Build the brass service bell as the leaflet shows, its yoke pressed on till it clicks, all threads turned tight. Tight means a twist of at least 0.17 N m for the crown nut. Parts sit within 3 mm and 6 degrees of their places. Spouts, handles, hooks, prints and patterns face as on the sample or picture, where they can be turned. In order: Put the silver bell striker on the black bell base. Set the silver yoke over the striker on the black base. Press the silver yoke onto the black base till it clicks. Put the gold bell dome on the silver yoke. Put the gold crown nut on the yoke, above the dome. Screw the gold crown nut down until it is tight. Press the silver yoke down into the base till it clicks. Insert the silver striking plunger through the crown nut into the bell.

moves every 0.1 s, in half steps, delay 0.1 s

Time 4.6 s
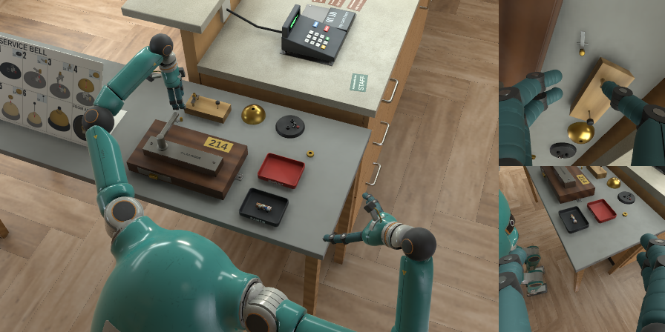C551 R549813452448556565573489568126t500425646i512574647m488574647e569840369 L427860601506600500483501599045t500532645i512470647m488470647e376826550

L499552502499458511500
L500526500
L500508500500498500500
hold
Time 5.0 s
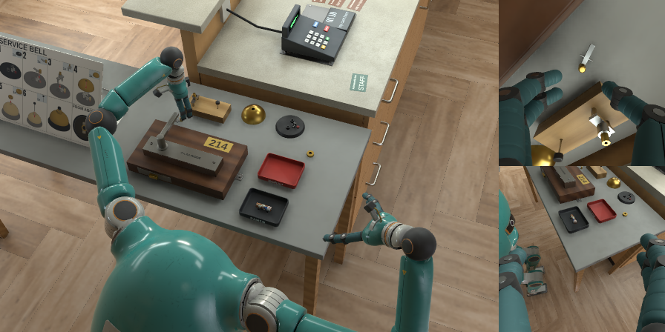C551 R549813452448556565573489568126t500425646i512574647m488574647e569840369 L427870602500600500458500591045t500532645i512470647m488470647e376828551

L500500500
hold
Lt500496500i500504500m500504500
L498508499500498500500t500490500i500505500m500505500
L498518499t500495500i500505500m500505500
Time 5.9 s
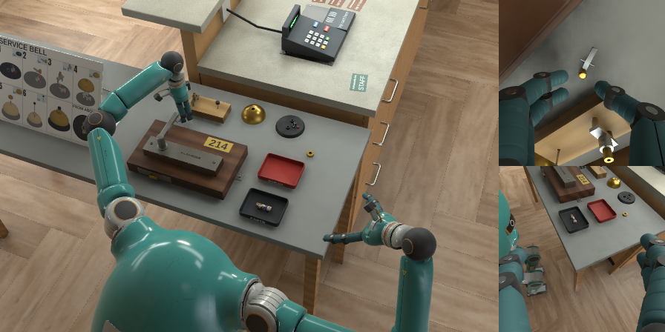C551 R549813452448556565573489568126t500425646i512574647m488574647e569840369 L427874602500600500457500590027t500522645i512478646m488478646e375829550

Lt500495499i500505499m500505499
Lt500488495i500511497m500511497
L500500500t500509503i500495502m500495502
L498504499500498500500
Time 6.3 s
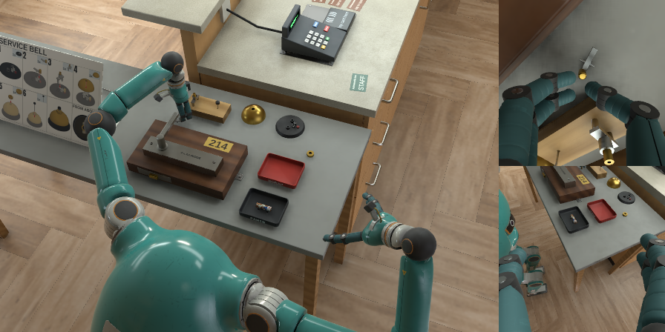C551 R549813452448556565573489568126t500425646i512574647m488574647e569840369 L427874602500600500458500591008t500511642i512487644m488486644e375830550

L498508499
L498510499
L500510500
L500508500
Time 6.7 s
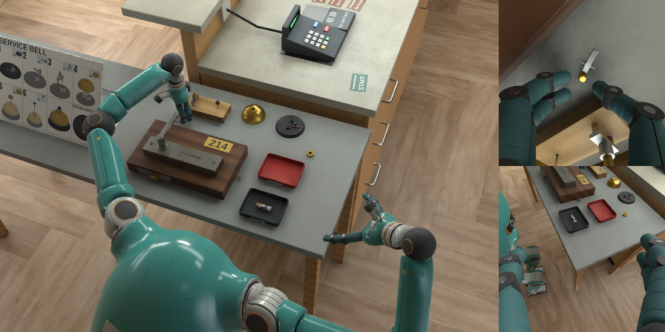C551 R549813452448556565573489568126t500425646i512574647m488574647e569840369 L427876602500600500457500590024t500521645i512480646m488480646e374830550

hold
L500504500
L500504500
L500504500
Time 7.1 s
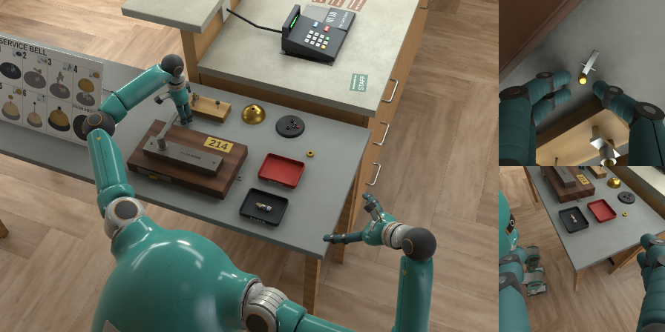C551 R549813452448556565573489568126t500425646i512574647m488574647e569840369 L427877602500600500457500590024t500521645i512480646m488480646e374830550

L500504500
L500504500
L500504500
L500504500
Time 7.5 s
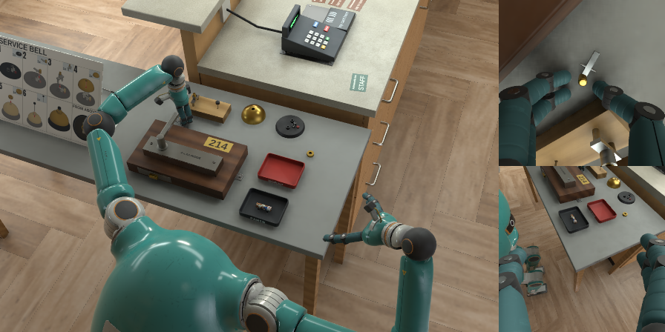C551 R549813452448556565573489568126t500425646i512574647m488574647e569840369 L427878602500600500457500590024t500521645i512480646m488480646e374831550

L500506500
L500500500
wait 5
L499500502
Li500499501
L500498500
hold
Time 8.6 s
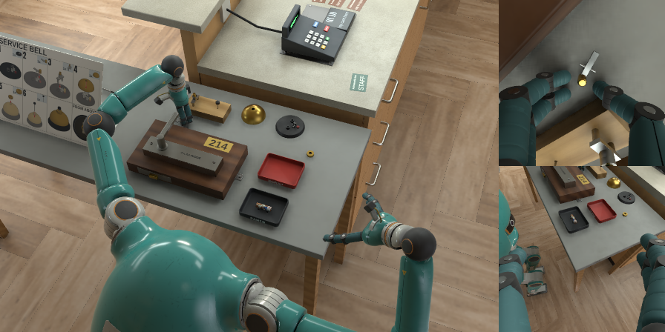C551 R549813452448556565573489568126t500425646i512574647m488574647e569840369 L427878602500600500457500590024t500521645i512480647m488480646e374831550

L500500500
hold
Lt500496500i500506499m500504500
hold
Lt500496500i500506499m500505500
Lt500496500i500505500m500505500
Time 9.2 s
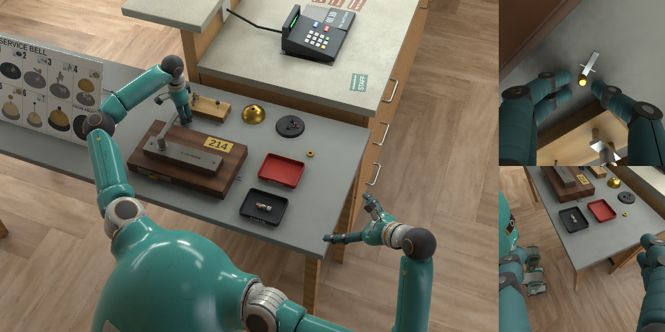C551 R549813452448556565573489568126t500425646i512574647m488574647e569840369 L427878602500600500457500590018t500518645i512483646m488483646e374831550

Lt500496500i500504500m500504500
Lt500496500i500504500m500505500
Lt500496500i500505500m500505500
Lt500496500i500505500m500505500
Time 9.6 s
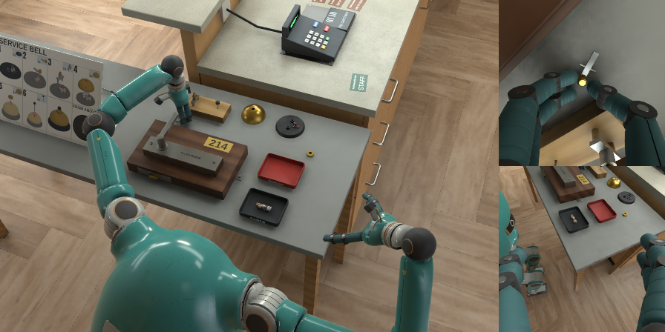C551 R549813452448556565573489568126t500425646i512574647m488574647e569840369 L427878602500600500457500590008t500513645i512488646m488488646e374831550

Lt500496500i500505500m500505500
Lt500501500i500499500m500505500
Lt500499499i500502499m500501500
Lt500495498i500505498m500501499
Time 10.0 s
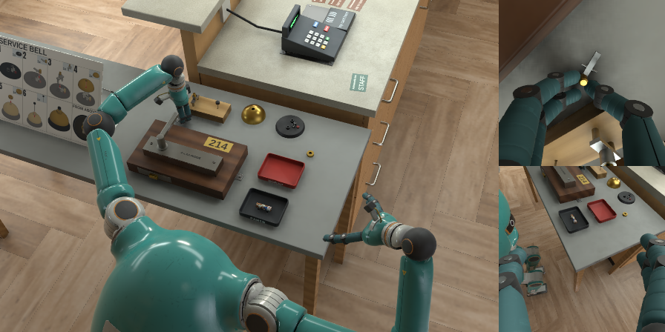C551 R549813452448556565573489568126t500425646i512574647m488574647e569840369 L427878602500600500457500590003t500512646i512490647m488494647e374831550

Lt500491497i500507498m500503498
Lt500491497i500508497m500504498
Li500509496m500504498
Li500510496
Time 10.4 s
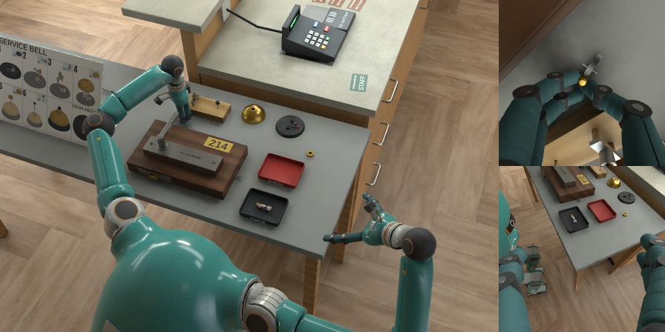C551 R549813452448556565573489568126t500425646i512574647m488574647e569840369 L427878602500600500457500590000t500509645i512490647m488497645e374831550

hold
hold
L500494500
L500484500
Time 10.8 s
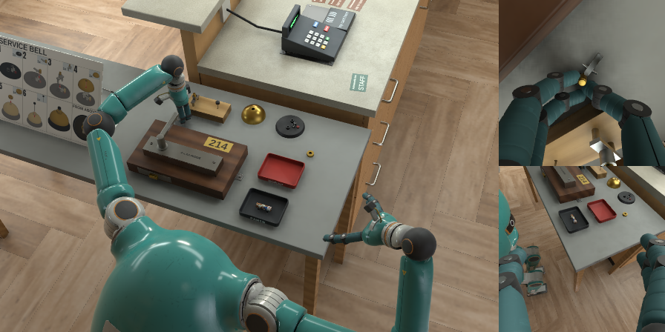C551 R549813452448556565573489568126t500425646i512574647m488574647e569840369 L427878602500600500457500590000t500509645i512490647m488498644e374831550

L500458500
L500434500
L500420500
L498420499
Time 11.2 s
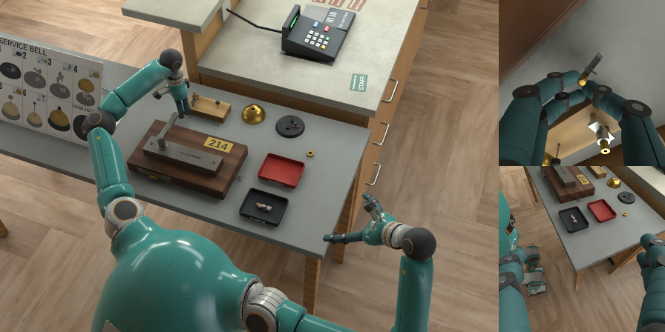C551 R549813452448556565573489568126t500425646i512574647m488574647e569840369 L427867602500600500457500590000t500509645i512490647m488498644e377827550

L498438499
L500462500
L500484500
L500496500
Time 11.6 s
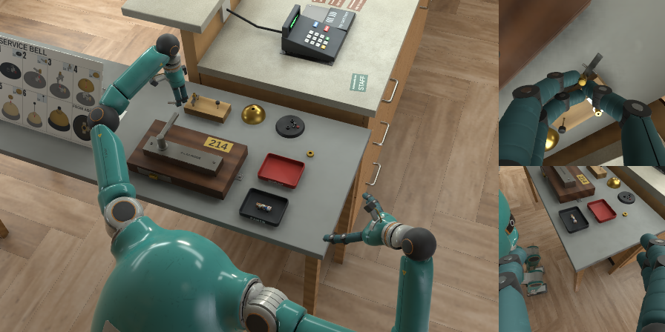C551 R549813452448556565573489568126t500425646i512574647m488574647e569840369 L427855602500600500457500590000t500509645i512490647m488498644e379823550

hold
hold
B500500496
B500500485
B500499470
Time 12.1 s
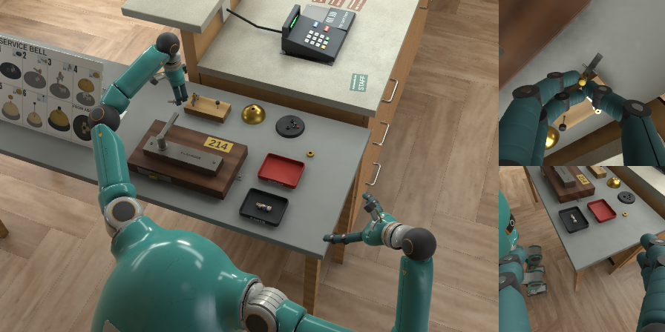C551 R550813451449556565573489567126t500425646i512574647m488574647e568840367 L428855602500600500457500591000t500509645i512490647m488498644e382823551

B500499455
B500499442
B501499434
B501499430
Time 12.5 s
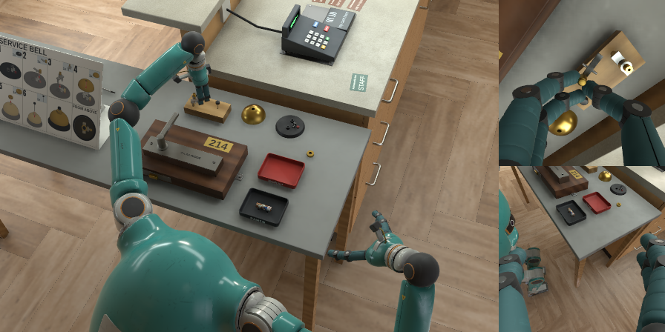C551 R553813434459556572582489555126t500425646i512574647m488574647e558840345 L455855601500600500471500596000t500509645i512490647m488498644e404823559

B500499431
B500498436
B500498444
B500499455
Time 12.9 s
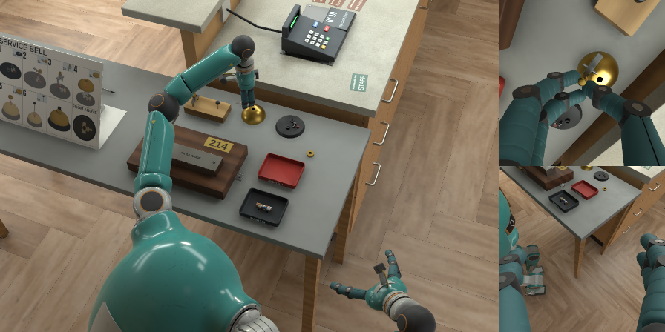C551 R554813409474556579592489538126t500425646i512574647m488574647e541840323 L491855593500600500491500600000t500509645i512490647m488498644e432823562

B500500468
B500500484
hold
hold
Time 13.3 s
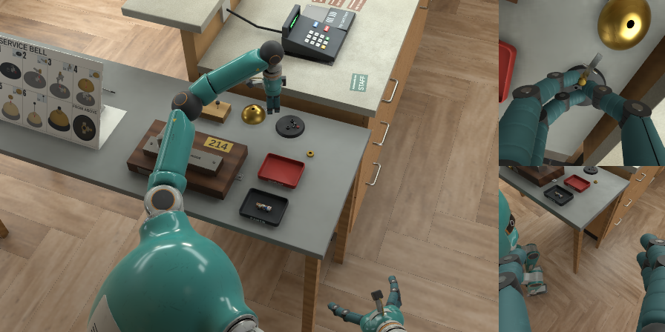C551 R552813400481556581595489530126t500425646i512574647m488574647e535840317 L505855588500600500499500600000t500509645i512490647m488498644e441823562

hold
Lt500495498i500511496
hold
hold
L516506499497498501500
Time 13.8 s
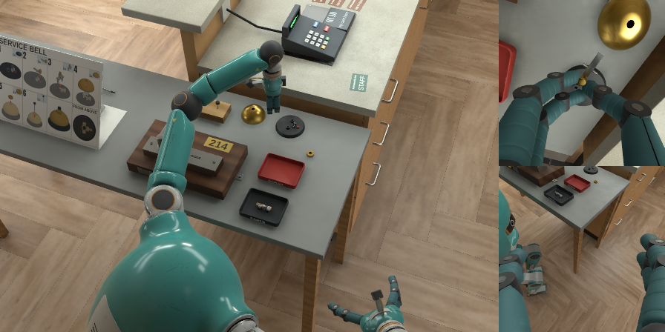C551 R552813400481556581595489530126t500425646i512574647m488574647e535840317 L505855588500600500499500600000t500509645i512490647m488498644e441823562

L537512498497496501500
L566522496495494502500
L588534496492492503500
L591548495491490505500
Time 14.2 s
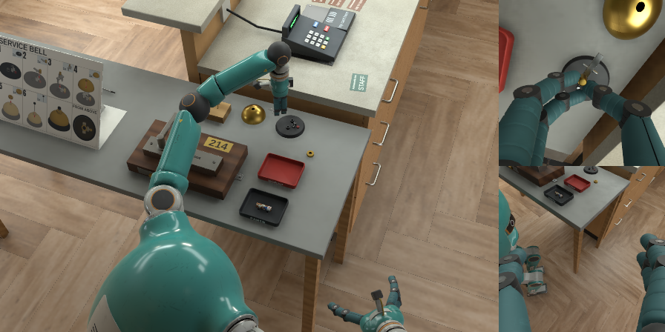C551 R552813400481556581595489530126t500425646i512574647m488574647e535840317 L515859587499600496495504600000t500509645i512490647m488498644e456825558

L578554495493490505500
L546542497496494503500
L515524501
L501510503
